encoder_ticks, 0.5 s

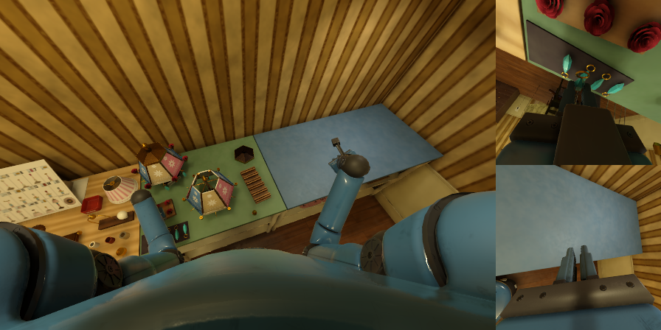R joints 28 0 128 0 -85 124, 490 -431 325, 60 -32 -74, 29 -77 57, 13. L joints 35 3 84 -11 -110 -5, 290 409 70, -42 -8 -90, 48 -86 -15, 17. Torso joints 782. Base. Camera 100 -5 934, 54 -3 -84, -6 -100 0
2363,2050,3502,2046,1076,3454,13,2444,2081,3003,1925,797,1988,17,782,0,0,2048

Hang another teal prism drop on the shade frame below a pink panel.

2363,2050,3503,2046,1076,3454,13,2245,1930,3293,2011,805,2323,12,782,0,0,2048
